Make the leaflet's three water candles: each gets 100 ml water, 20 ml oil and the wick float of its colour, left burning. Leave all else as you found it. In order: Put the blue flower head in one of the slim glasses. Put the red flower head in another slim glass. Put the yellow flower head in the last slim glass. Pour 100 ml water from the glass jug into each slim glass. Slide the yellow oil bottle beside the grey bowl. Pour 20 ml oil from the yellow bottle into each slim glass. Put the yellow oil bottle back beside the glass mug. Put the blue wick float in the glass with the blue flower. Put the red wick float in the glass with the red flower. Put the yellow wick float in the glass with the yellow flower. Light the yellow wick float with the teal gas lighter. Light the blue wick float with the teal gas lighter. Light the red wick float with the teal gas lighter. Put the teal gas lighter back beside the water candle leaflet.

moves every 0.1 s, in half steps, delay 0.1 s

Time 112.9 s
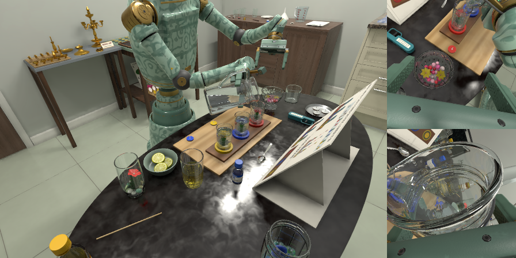C536 R545600437474520405480403485094e487600484 L589596496475570433406500535110e571582592

hold
R499494503
R499494503500500504500
hold
R499494503498500505500
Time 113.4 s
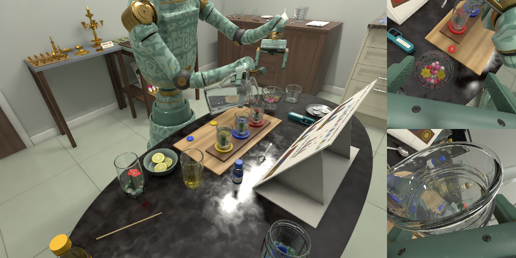C536 R545600437474520405481403485094e488600484 L589596496475570433406500535110e571582592

hold
hold
R498494501500500504500
hold
R498492501498500505500
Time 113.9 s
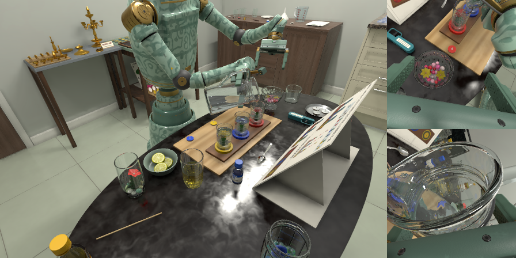C536 R545600437474519405482403485094e488600484 L589596496475570433406500535110e571582592

hold
R499494503
R499494503500500504500
hold
hold
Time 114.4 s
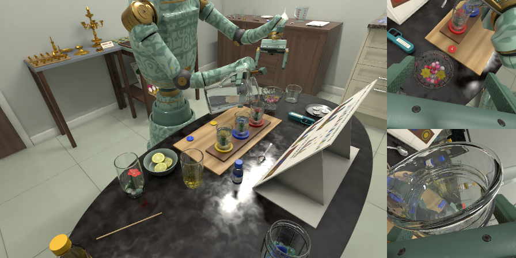C536 R545599437474519405483403485094e488599484 L589596496475570433406500535110e571582592

R499494503498500505500
hold
R494502502499500494500
R492508501501500482500
R491510499502500484500
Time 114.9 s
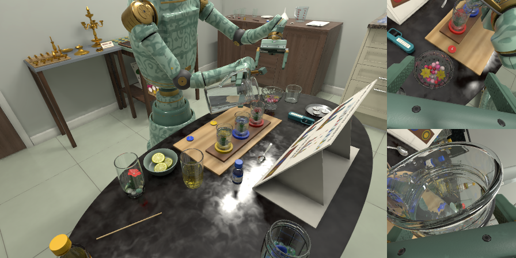C536 R545600438474520405480403485094e487600484 L589596496475570433406500535110e571582592

R494504501500500489500
hold
R497496503
hold
hold
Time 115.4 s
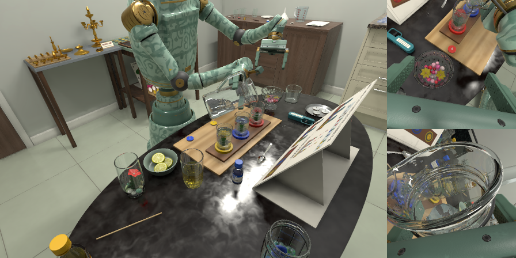C536 R544602437477523405469406484094e485601484 L589596496475570433406500535110e571582592

hold
hold
R499494503499500503500
hold
hold
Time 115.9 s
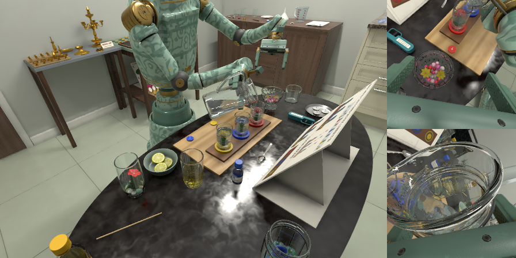C536 R544602437477523406469406484094e485601485 L589596496475570433406500535110e571582592

R498494501
hold
hold
hold
hold
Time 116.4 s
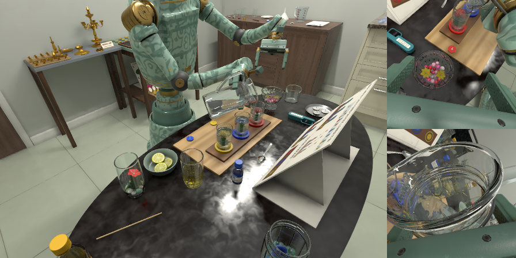C536 R544602437477523406469406484094e485601484 L589596496475570433406500535110e571582592

hold
hold
hold
hold
hold
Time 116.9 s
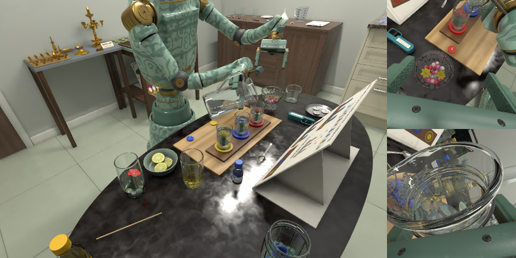C536 R544602437477523406469406484094e485601484 L589596496475570433406500535110e571582592

hold
hold
hold
hold
hold
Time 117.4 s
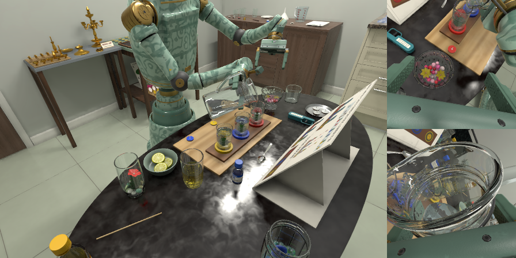C536 R544602437477523406469406484094e485601484 L589596496475570433406500535110e571582592

hold
hold
hold
hold
hold
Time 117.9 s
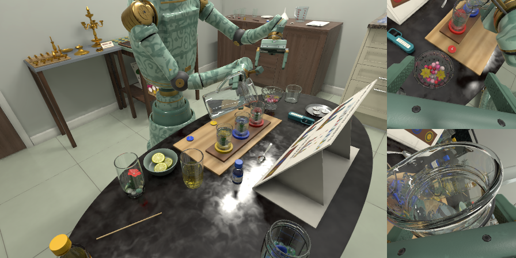C536 R544602437477523406469406484094e485601484 L589596496475570433406500535110e571582592

hold
hold
hold
hold
hold
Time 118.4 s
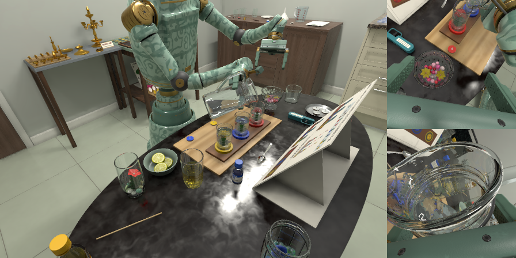C536 R544602437477523406469406484094e485601484 L589596496475570433406500535110e571582592

hold
hold
hold
hold
hold
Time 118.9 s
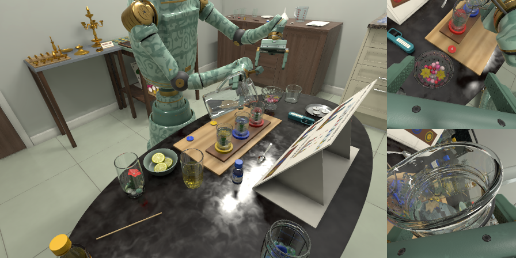C536 R544602437477523406469406484094e485601484 L589596496475570433406500535110e571582592

hold
hold
hold
hold
hold
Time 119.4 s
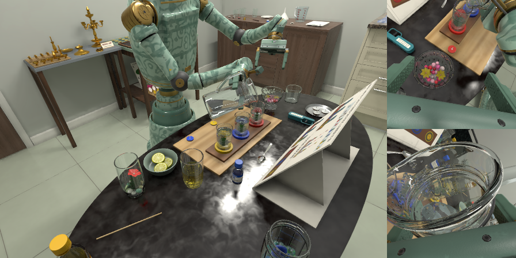C536 R544602437477523406469406484094e485601484 L589596496475570433406500535110e571582592

hold
hold
hold
hold
hold
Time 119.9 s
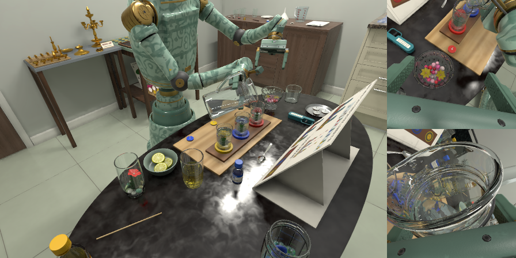C536 R544602437477523406469406484094e485601484 L589596496475570433406500535110e571582592

hold
hold
hold
hold
R501486502498500516500
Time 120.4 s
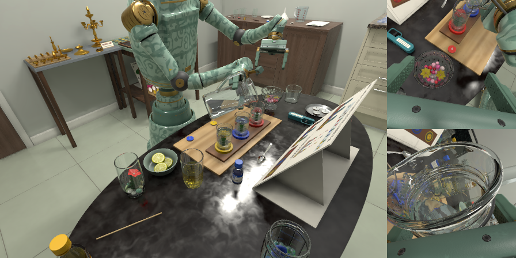C536 R544602437477523406469406484094e485601484 L589596496475570433406500535110e571582592

R505478502497500528500
R506478504498500525500
R503486503498500516500
hold
R498494501
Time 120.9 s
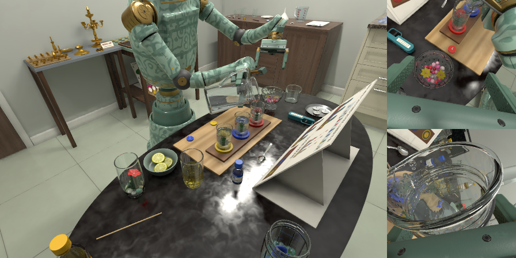C536 R545599438474519405483403485094e488599484 L589596496475570433406500535110e571582592

hold
R499494503500500504500
hold
hold
R498494501498500505500
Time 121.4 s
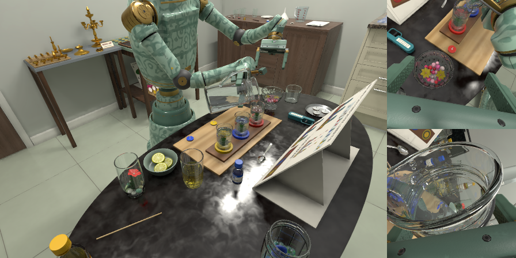C536 R546599438474519405484403485094e488599484 L589596496475570433406500535110e571582592

R498494501499500503500
R496500502499500494500
R492506501501500487500
R492508501500500485500
R494504502500500489500
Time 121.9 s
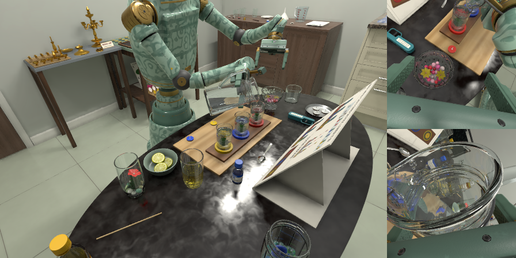C536 R545601437475521405477404484094e487600484 L589596496475570433406500535110e571582592

R496500502498500496500
hold
hold
hold
hold
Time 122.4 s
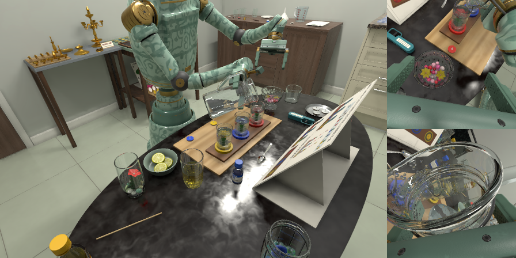C536 R544602437477523405471406485094e485601484 L589596496475570433406500535110e571582592

hold
hold
hold
hold
hold
